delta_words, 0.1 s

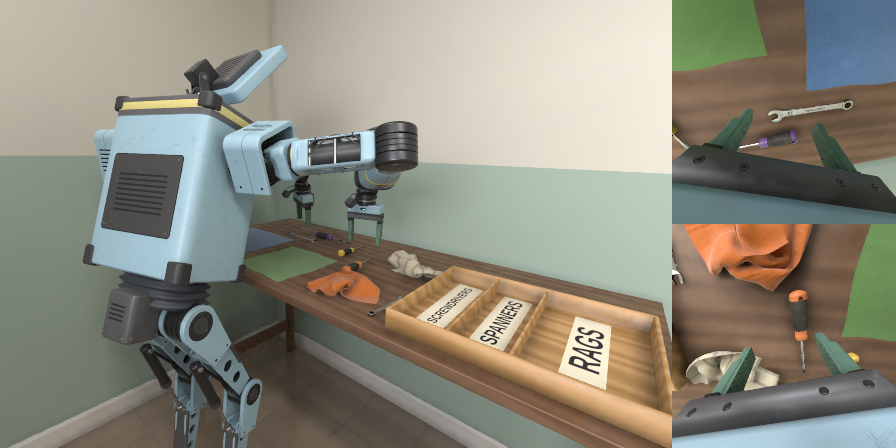R 100 290 1040, 0 100 -1, -89 0 46, 85. L -133 300 1387, 2 99 17, -48 -14 87, 83. Base. Camera 1246, 0 22 97, 100 -2 0

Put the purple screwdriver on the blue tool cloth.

R left 9 down 7 away 1 tipaway 0 close 1 L right 11 down 5 away 12 tipaway 2 cw 8 tipleft 1 close 2 B500500500
